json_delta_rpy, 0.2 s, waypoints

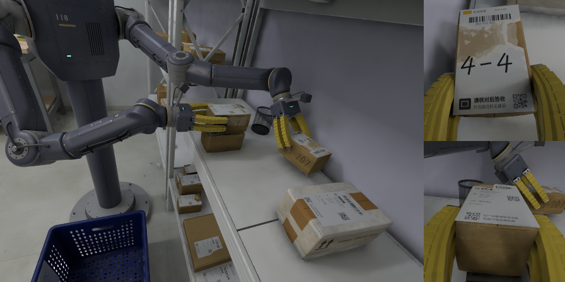R 686 171 1102, 48 88 -3, 88 -48 0, 78. L 921 319 1060, 69 -24 -68, -32 -95 0, 80. Camera 1019 -312 1395, -48 67 -56, 74 66 15

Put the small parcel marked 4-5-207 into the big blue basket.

{"right": {"position": {"x": 0.2, "y": 0.0, "z": -0.1}, "rotation": {"roll": -0.6, "pitch": -0.1, "yaw": -0.4}, "grip": 0.66}, "left": {"position": {"x": -9.2, "y": 5.6, "z": 16.0}, "rotation": {"roll": 4.6, "pitch": 0.3, "yaw": -1.0}, "grip": 0.64}}
